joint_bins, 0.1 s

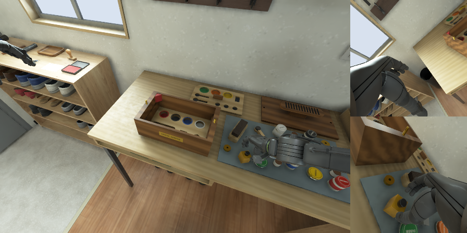R joints 88 71 -124 122 28 -41 72, 447 -270 947, -1 0 -100, 98 18 -1, 44, tips 13 11 104, 20 68 105, 5 68 105, -9 34 55, -18 33 50. L joints 143 82 -125 88 102 -71 -10, 496 477 1253, 1 0 -100, -97 26 -1, 81, tips 13 10 103, 18 -89 104, 3 -90 105, -11 -90 102, -24 -88 86. Torso joints 835. Base. Head 3 49. Camera 131 5 1503, 66 3 -75, 5 -100 0

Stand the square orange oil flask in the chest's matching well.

126 127 128 127 126 129 130 140 128 128 128 128 128 128 128 128 128 128 128 128 128 128 128 128 128 128 128 128 128 128 255 128 128 128 128 128 128 128 128 128 128 128 128 128 128 128 128 128 128 128 128 128
